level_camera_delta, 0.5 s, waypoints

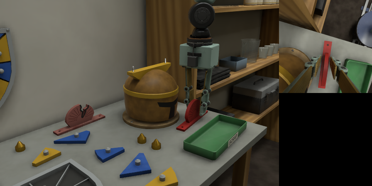R 209 377 941, 0 100 0, 81 0 -59, 37. Camera 420, -1 32 95, 100 3 0

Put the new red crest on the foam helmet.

R500500500501500500470
